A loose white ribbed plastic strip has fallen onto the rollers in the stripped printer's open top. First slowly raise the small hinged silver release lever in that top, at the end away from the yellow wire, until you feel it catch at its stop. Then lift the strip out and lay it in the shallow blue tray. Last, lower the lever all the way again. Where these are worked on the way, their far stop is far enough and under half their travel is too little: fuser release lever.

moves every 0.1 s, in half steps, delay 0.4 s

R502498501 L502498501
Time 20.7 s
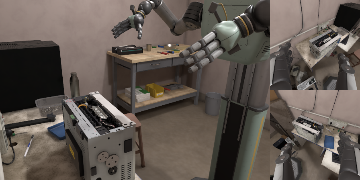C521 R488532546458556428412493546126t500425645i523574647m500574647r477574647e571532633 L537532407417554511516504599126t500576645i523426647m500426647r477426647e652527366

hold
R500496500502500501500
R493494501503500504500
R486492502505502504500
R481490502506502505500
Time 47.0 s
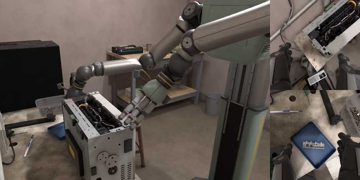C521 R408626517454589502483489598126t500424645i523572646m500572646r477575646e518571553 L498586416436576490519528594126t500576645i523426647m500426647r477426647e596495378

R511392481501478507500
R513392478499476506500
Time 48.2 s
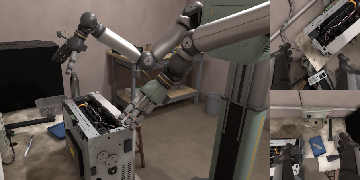C521 R416561499448583481446485583126t500424645i523574647m500574647r477574647e515562521 L498586416436576490519528594126t500576645i523426647m500426647r477426647e596495378

R548508406499478506500e521504475
R546518407499476506500e520506483
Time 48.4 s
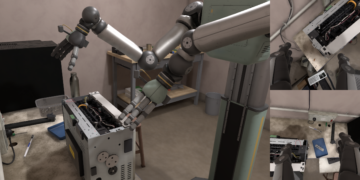C521 R419557492448582478441484579126t500424645i523574647m500574647r477574647e516560515 L498586416436576490519528594126t500576645i523426647m500426647r477426647e596495378

R545530408499476506500
R544538410499476506500
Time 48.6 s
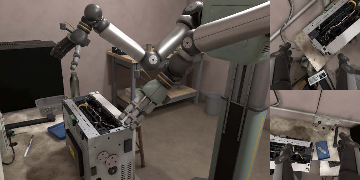C521 R425553479448581472434482573126t500424645i523574647m500574647r477574647e519560510 L498586416436576490519528594126t500576645i523426647m500426647r477426647e596495378

R543546416498478504500
R541552420497478505500
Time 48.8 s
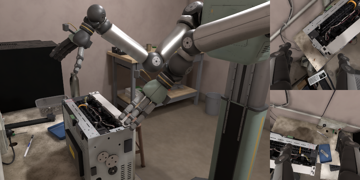C521 R429553469448579468428480567126t500424645i523574647m500574647r477574647e522560507 L498586416436576490519528594126t500576645i523426647m500426647r477426647e596495378

R537560425499476506500
R533564432499476506500
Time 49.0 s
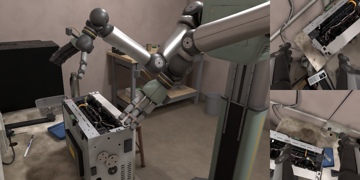C521 R433556461449578465424478562126t500424645i523574647m500574647r477574647e524562506 L498586416436576490519528594126t500576645i523426647m500426647r477426647e596495378

R528558443497480505500
R524552456498484504500e485506531
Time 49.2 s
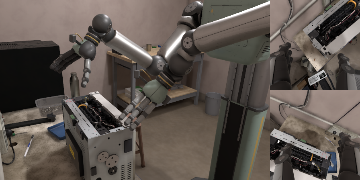C521 R437560451450577461420477555126t500424645i523574647m500574647r477574647e525565507 L498586416436576490519528594126t500576645i523426647m500426647r477426647e596495378

R516536472498488504500
R509520487499494502500
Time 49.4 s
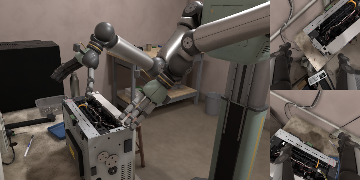C521 R442568439453576455415474546126t500424645i523574647m500574647r477574647e526567511 L498586416436576490519528594126t500576645i523426647m500426647r477426647e596495378

R505510494
R503502499500498500500
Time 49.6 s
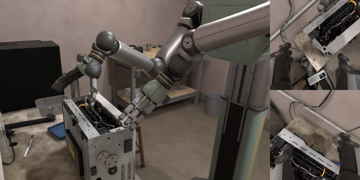C521 R445575432455575452412473540126t500424645i523574647m500574647r477574647e525569515 L498586416436576490519528594126t500576645i523426647m500426647r477426647e596495378

hold
hold
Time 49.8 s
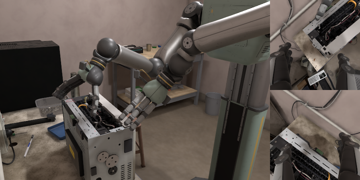C521 R447579429456574450411472536126t500424645i523574647m500574647r477574647e524570517 L498586416436576490519528594126t500576645i523426647m500426647r477426647e596495378

hold
hold
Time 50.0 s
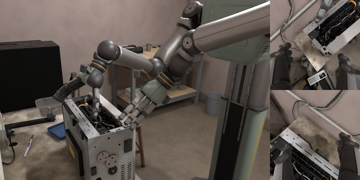C521 R447581428456574449411471535126t500424645i523574647m500574647r477574647e524570518 L498586416436576490519528594126t500576645i523426647m500426647r477426647e596495378

hold
R503498504
